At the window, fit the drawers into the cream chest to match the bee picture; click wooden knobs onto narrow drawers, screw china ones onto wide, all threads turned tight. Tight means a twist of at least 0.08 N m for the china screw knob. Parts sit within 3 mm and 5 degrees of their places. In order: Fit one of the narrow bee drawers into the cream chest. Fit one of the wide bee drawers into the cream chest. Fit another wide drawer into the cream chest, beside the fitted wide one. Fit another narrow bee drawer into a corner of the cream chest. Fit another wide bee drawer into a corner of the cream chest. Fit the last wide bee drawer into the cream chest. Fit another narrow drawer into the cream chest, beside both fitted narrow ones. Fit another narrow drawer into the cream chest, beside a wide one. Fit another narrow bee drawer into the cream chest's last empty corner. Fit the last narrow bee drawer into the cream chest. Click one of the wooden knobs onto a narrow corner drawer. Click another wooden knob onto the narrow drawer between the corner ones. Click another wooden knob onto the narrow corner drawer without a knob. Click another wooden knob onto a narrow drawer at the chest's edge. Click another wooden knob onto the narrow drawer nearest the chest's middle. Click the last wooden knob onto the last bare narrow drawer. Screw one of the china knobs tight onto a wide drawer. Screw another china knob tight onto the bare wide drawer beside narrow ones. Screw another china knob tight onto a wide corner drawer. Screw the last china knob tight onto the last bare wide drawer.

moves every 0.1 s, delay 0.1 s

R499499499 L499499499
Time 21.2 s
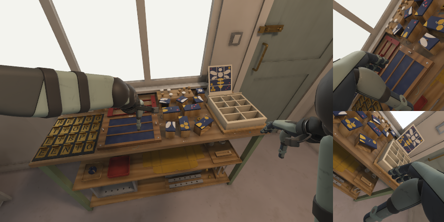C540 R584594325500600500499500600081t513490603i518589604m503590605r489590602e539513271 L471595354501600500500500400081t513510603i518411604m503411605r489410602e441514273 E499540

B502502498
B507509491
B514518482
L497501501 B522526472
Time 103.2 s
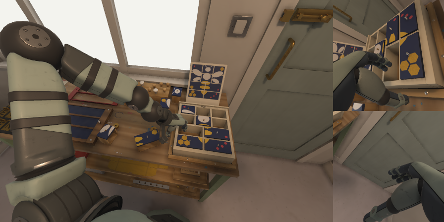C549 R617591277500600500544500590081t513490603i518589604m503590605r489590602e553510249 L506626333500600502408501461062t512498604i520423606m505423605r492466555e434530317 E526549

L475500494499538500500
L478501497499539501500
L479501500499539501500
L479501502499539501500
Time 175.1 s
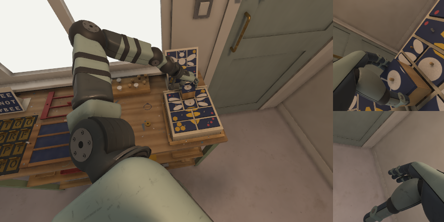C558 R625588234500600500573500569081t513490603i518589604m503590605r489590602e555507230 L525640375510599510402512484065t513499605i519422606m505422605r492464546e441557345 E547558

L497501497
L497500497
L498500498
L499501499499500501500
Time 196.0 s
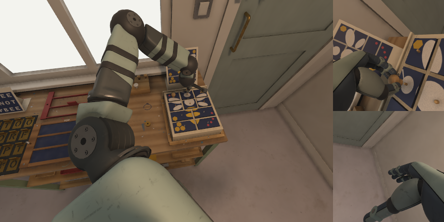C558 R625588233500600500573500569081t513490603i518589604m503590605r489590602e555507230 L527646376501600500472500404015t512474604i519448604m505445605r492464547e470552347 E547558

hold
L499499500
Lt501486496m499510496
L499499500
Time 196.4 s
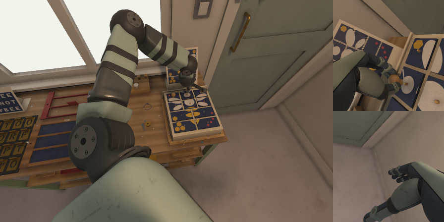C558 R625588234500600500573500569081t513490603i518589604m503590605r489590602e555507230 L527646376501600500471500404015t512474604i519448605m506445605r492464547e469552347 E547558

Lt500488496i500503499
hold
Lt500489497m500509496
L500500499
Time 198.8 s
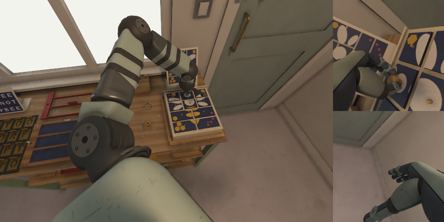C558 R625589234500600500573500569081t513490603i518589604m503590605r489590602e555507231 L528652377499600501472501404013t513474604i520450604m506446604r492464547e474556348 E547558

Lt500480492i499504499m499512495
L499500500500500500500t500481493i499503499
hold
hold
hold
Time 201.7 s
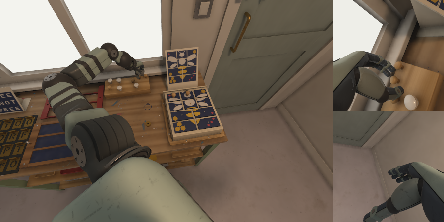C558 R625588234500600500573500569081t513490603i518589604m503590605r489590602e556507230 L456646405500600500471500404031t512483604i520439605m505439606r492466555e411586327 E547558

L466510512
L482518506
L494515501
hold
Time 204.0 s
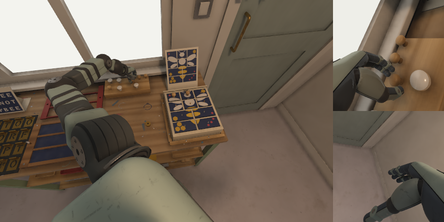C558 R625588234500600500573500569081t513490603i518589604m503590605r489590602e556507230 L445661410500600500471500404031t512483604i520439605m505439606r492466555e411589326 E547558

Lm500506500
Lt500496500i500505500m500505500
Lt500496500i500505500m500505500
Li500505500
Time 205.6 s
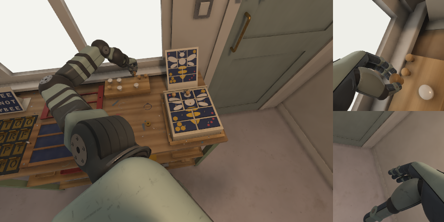C558 R626588234500600500573500569081t513490603i518589604m503590605r489590602e556507230 L452643406500600501471501404015t513475604i520447605m505448605r492466549e409586325 E547558

L549498476t501489497m500506498
L549499476
L550498476t501488496r500499499
L550498478t501487496
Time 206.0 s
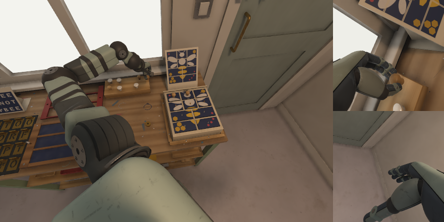C558 R625588234500600500573500569081t513490603i518589604m503590605r489590602e556507230 L473642397500600500471500404016t513476604i520447605m506448605r492465548e412582329 E547558

L550499480500499500500
L551499484t501485496i498507498m499507497
L553500487m499508497
L555499490
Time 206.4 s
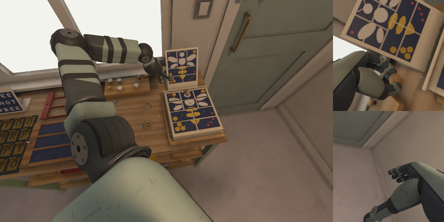C558 R625588234500600500573500569081t513490603i518589604m503590605r489590602e555507230 L496642389499600500472500404015t513475604i520447605m505448605r492464547e435556343 E547558

L555498490
L555498490t501486496m500507497
L555499489t501487496
L554499489t501488496i499507498m500506497e554500501
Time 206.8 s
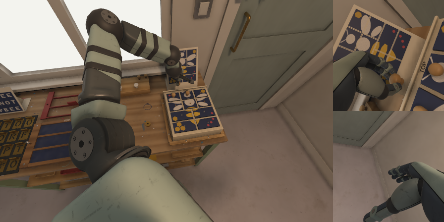C558 R625588234500600500573500569081t513490603i518589604m503590605r489590602e555507230 L516642385499600500472500404015t513475604i519447605m505448605r492464547e455551347 E547558

L554499489
L552499490501501499500i499506498
L548501491t501486496i499507498
L536507493t501484495i499508497m500507497
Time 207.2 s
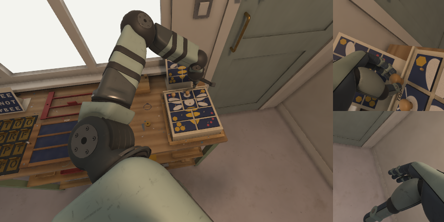C558 R625589233500600500573500569081t513490603i518589604m503590605r489590602e555507230 L538643381500600500471500404015t513476604i519447605m505448605r492464547e476552346 E547558

L523513495500500500500t501483494m500508497
L509510497
L502504499
Lt501483494i499509497m500509496
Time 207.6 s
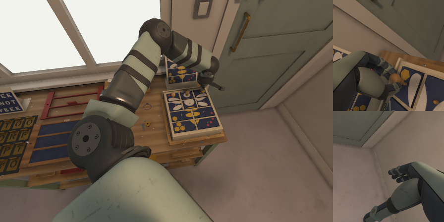C558 R625589233500600500573500569081t513490603i518589604m503590605r489590602e554507230 L546647379499600500471500404015t513475604i520447605m505448605r492464547e488555344 E547558

hold
hold
hold
L499498500
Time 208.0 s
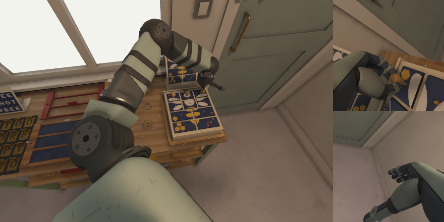C558 R625588233500600500573500569081t513490603i518589604m503590605r489590602e555507230 L547647380500600500471500404015t513475604i520447605m505448605r492464547e488556344 E547558

L498498500
Lt501484495m500508497
hold
hold
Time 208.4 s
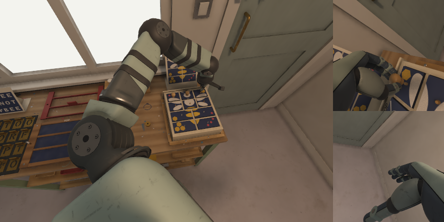C558 R625588233500600500573500569081t513490603i518589604m503590605r489590602e555507230 L546646380500600500471500404015t513475604i520447605m505448605r492464547e488555344 E547558

L499500499t501485496i498508498
L499502499
L498504498t501486496
L498504498t501487496i499507498m500507497
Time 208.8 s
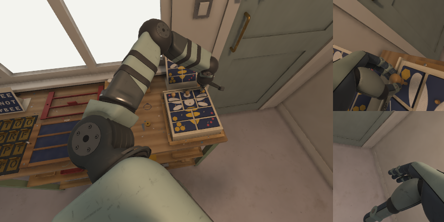C558 R625589233500600500573500569081t513490603i518589604m503590605r489590602e555507230 L546647380500600500471500404015t512475604i520447605m505448605r492464547e488556344 E547558

L498504498t501488496i499506498m500506497
L499503499t500489497m500505498
L499503499
L500503499t501487496m500506498
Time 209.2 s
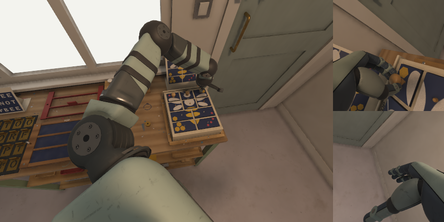C558 R625588233500600500573500569081t513490603i518589604m503590605r489590602e555507230 L546649379500600500471500404016t512476604i519447605m505448605r492464547e488557344 E547558

L500504499t501486496m500507497
L500504499
L499504499i499507498
L499503499
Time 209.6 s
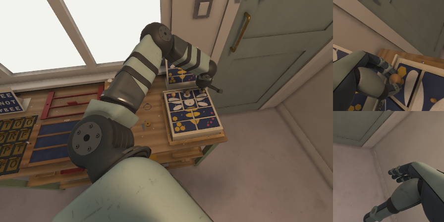C558 R625589233500600500573500569081t513490603i518589604m503590605r489590602e555507230 L546651379500600500471500404016t512476604i519447605m506448605r492464547e488558344 E547558

L499502499
L499503499
L499504499t502486496
L499505499500500500500
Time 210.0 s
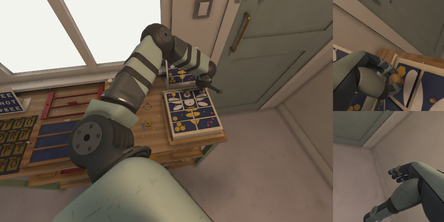C558 R625588234500600500573500569081t513490603i518589604m503590605r489590602e555507230 L546652380500600500471500404015t512476604i520447605m506448605r492464547e489559344 E547558

L499506499
L499507499
hold
Lt502485495
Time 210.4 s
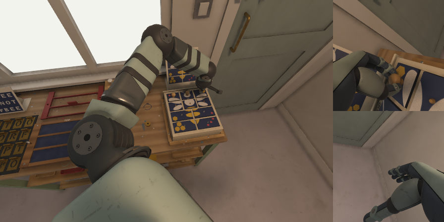C558 R625589234500600500573500569081t513490603i518589604m503590605r489590602e555507230 L546652380500600501471501404015t512476604i520448605m506448604r492464547e489559345 E547558

Lt502484495
Lt502483495
L499504498t501489497i499504499m500504499
L499503498t500497500i500501500m500501500
L499501498t500501500i500499500m500499500
hold
Lt500501500i500499500
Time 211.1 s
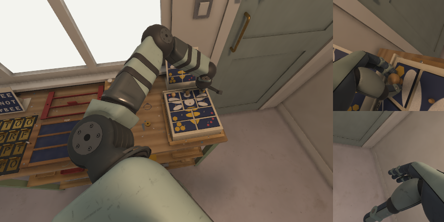C558 R625589234500600500573500569081t513490603i518589604m503590605r489590602e555507230 L546653380500600500471500404018t512478604i520447605m506447605r492464547e489559344 E547558

L498499499t500501500i500499500m500499500
L497494499t500504500i500496500m500496500
L493482500t501506500i500494500m500492500r500501503
L483474501t501504500m500494500r500502505
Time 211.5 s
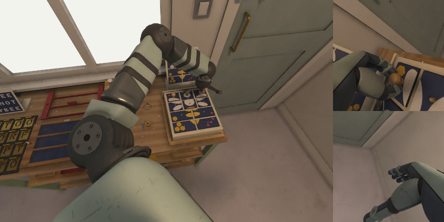C558 R625588233500600500573500569081t513490603i518589604m503590605r489590602e555507230 L545651379500600500471500404023t512480604i520444605m506444605r492464547e488559344 E547558

L464481504t500501500i500496500r500502505
L448493505r500501505e451495510
L441499506r500500504
L440500506
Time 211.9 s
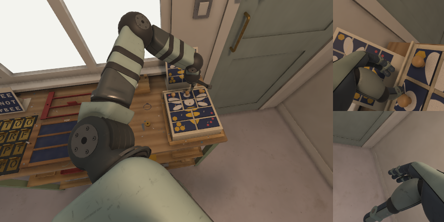C558 R625589233500600500573500569081t513490603i518589604m503590605r489590602e555507230 L530645382500600500471500404031t512483604i520439605m506439605r492467553e474553347 E547558

L441500505
L442499504
L442499505
L443499505
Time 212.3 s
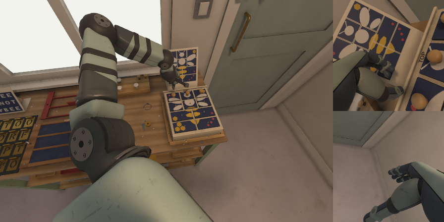C558 R625588233500600500573500569081t513490603i518589604m503590605r489590602e555507230 L503645385500600501471501404031t512482604i520439605m506439605r492466555e442555345 E547558

L446499504e435532478
L449499504499500501500e438548472
L454501502
L456501502e460566463
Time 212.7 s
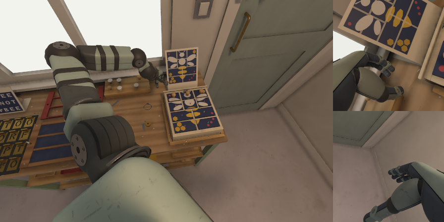C558 R625588234500600500573500569081t513490603i518589604m503590605r489590602e556507230 L484645387500600500471500404031t512482604i520439605m506439605r492466555e422567338 E547558

L455501502e472555463
L448500503
L444499504
L441500504499500500500
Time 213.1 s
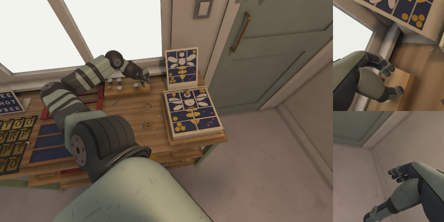C558 R625588234500600500573500569081t513490603i518589604m503590605r489590602e556507230 L461646389500600500471500404031t512482604i520439605m506439605r492466555e406593318 E547558

L442499505
L443499505
L443499505e493505484
L442499505
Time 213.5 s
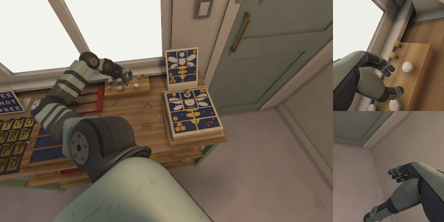C558 R625588234500600500573500569081t513490603i518589604m503590605r489590602e556507230 L440646392500600499471499404031t512482604i520439605m506439605r492466555e402596311 E547558

L443499505
L444500505
L451503504
L469513502
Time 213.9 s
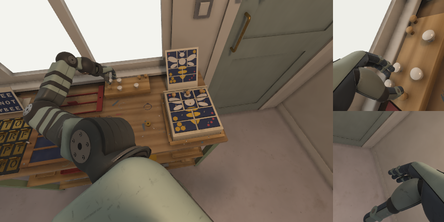C558 R626588234500600500573500569081t513490603i518589604m503590605r489590602e556507230 L417646395500600499471500404031t512482604i520439605m506439605r492466555e400595307 E547558

L486518500500500501500
L496513499
hold
hold
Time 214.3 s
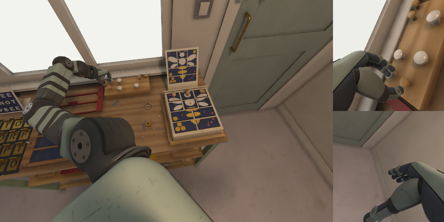C558 R626588234500600500573500569081t513490603i518589604m503590605r489590602e556507230 L411652395500600499471499404031t512482604i520439605m506439605r492466555e400595307 E547558

hold
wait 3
L501499498
hold
hold
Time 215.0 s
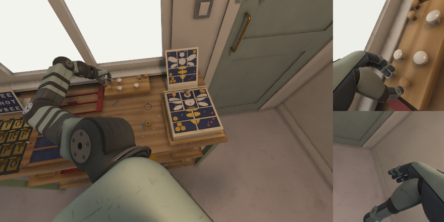C558 R626588234500600500573500569081t513490603i518589604m503590605r489590602e556507230 L411652395500600499471499404031t512482604i520439605m506439605r492466555e400595307 E547558

hold
L499509500e504507502
L499518501501500499500
L499521500
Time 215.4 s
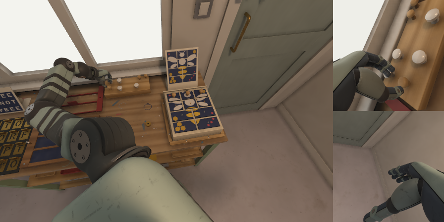C558 R626588234500600500573500569081t513490603i518589604m503590605r489590602e556508230 L411655395500600499471499404031t512482604i520439605m506439605r492466555e400596307 E547558

L499516499
L500509499
hold
hold
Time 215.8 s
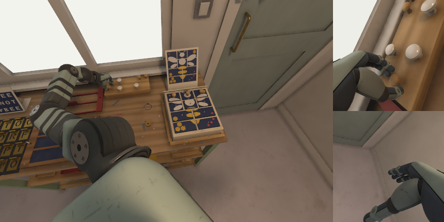C558 R626589234500600500573500569081t513490603i518589604m503590605r489590602e556507230 L411661396501600500471500404031t512482604i520439605m506439605r492466555e402599307 E547558

hold
Lt500498500i500502500m500501500
Lt500495500i500505500m500504500
hold
Lt500495500i500505500m500504500
Lt500496500i500505500m500504500
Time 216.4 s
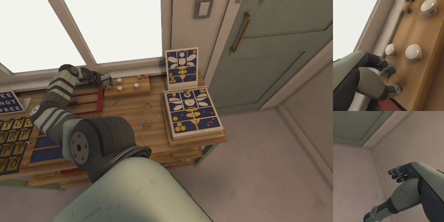C558 R626589234500600500573500569081t513490603i518589604m503590605r489590602e556507230 L411661396501600500471500404021t512478604i520444605m506443605r492466555e401599307 E547558

Lt500496500m500504500
Lt501494498i500503499m500502499
Lt502480493i499508497m499508497r500500498
L500497498t504470487i498513495m499513494
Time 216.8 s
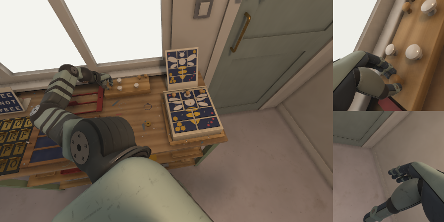C558 R626589234500600500573500569081t513490603i518589604m503590605r489590602e556507230 L411661396501600500471500404017t513476604i520446605m506445605r492466555e401599307 E547558

L500485498t503474488r500500497
L501472498t503475489i498514495m499514494
L506459498500503500500t502477490m500513494r500500498
L513455495500505500500t502479492i498513496m500512495r500500498e496488502
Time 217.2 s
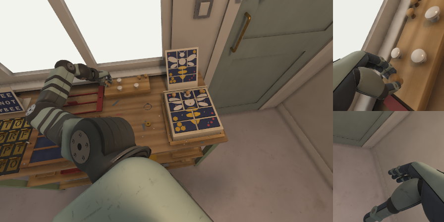C558 R626588234500600500573500569081t513490603i518589604m503590605r489590602e556507230 L412651395500600500470500405014t513473604i520447605m504446605r492466552e400595307 E547558

L528467489500508500500t502480492i498512496m500511496r500500498
L542484483500509500500t502482493i498510496m500510496r500500498
L550495480500510500500t501484495i498509497m500509497r500500498
L551499479500511500500t501486495i498508497m500508497r500499498
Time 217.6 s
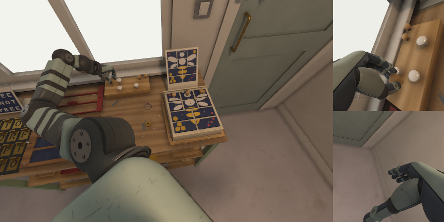C558 R626588234500600500573500569081t513490603i518589604m503590605r489590602e556507230 L427642390500600501458500409015t513474604i521447605m505446605r492466549e399595305 E547558

L551500479500512500500t501486496i498508498m499507497e503506501
L550499480499512499500t501486496i498507498e504506504
L550499480499512499500t501485495i498508498m500507497r500499499e505504507
L550499480500513499500
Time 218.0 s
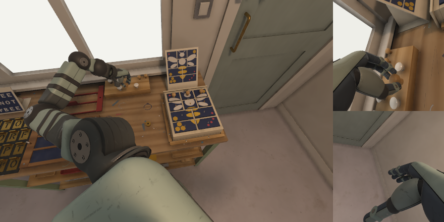C558 R626588234500600500573500569081t513490603i518589604m503590605r489590602e556507230 L445642383500600500445500416015t512474604i520447605m505446605r492465548e400597305 E547558

L550499480500513500500
L549500480500513500500
L549500480500513500500
L550499480500513499500e510493521
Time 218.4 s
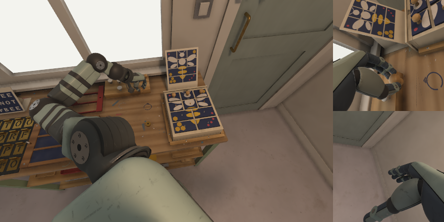C558 R625589234500600500573500569081t513490603i518589604m503590605r489590602e556507230 L465643375499600500431500428015t512474604i520447605m505446605r492464547e402596310 E547558

L550499480500512499500
L550499480500511499500
L550499480500511500500
L550499480500510500500
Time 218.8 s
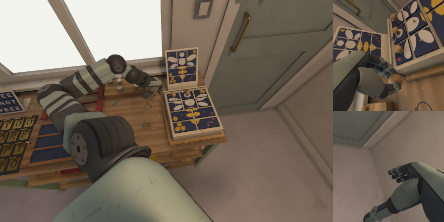C558 R625589234500600500573500569081t513490603i518589604m503590605r489590602e556507230 L486642367500600500419500441015t512474604i520447605m505446605r492464547e406591320 E547558

L550500480500509500500
L546502482500507499500
L534508486500505499500
L521513490500503499500
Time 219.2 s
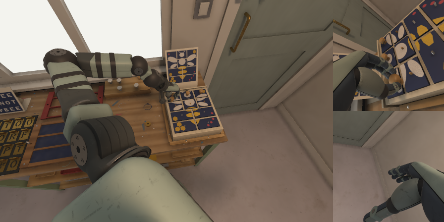C558 R625589234500600500573500569081t513490603i518589604m503590605r489590602e555507230 L507644358499600500412499452015t512474604i520447605m505446605r492464547e422567338 E547558

L510510494
hold
hold
hold
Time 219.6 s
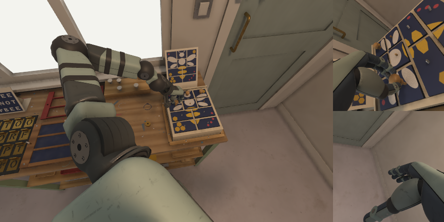C558 R625589234500600500573500569081t513490603i518589604m503590605r489590602e555507230 L510647357500600500412500453015t512474604i520447605m505446605r492464547e427564340 E547558

L500499499
L500502500500501499500
L499504500500501498500
L498504500
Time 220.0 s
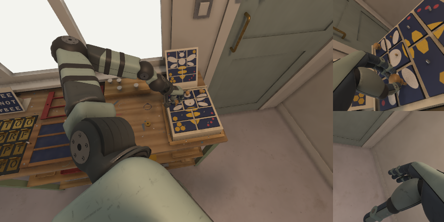C558 R625589234500600500573500569081t513490603i518589604m503590605r489590602e555507230 L510647358501600500412501453015t512474604i520447605m505446605r492464547e426565340 E547558

L498503499
L499503499
L500503498
L500504498
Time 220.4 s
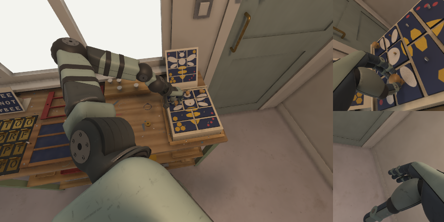C558 R625588234500600500573500569081t513490603i518589604m503590605r489590602e556507230 L510649358502600500412501453015t512474604i520447605m505446605r492464547e426566340 E547558

L500504499
L499504499
L500503499
L500503499
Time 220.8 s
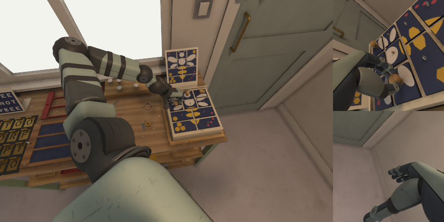C558 R625589234500600500573500569081t513490603i518589604m503590605r489590602e555507230 L510651358502600500412501453015t512474604i520447605m505446605r492464547e427566341 E547558

L500503499
L499504499
L499505499
L499505499t501483495i499509497r499499499
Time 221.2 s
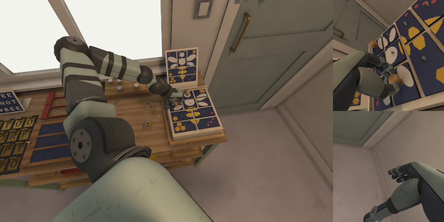C558 R625589234500600500573500569081t513490603i518589604m503590605r489590602e556507230 L510652358502600500412502453015t512474604i520447605m505446604r492464547e428565342 E547558

L498506499t501482494m500507498
Lt501481494
Lt502481493m500507498
hold
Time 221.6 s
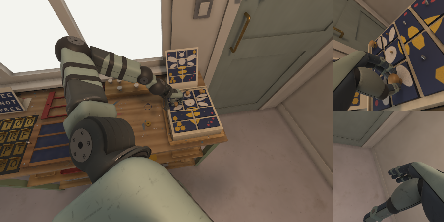C558 R625589234500600500573500569081t513490603i518589604m503590605r489590602e556508230 L510652358502600500412502453015t512475604i520448605m505447604r491463546e428565342 E547558

hold
L499502499t501490498i499505499m500504499
L499501499t500499500i500501500m500501500
L499500499t500501500i500499500m500499500
hold
Lt500500499i500499500m500499500
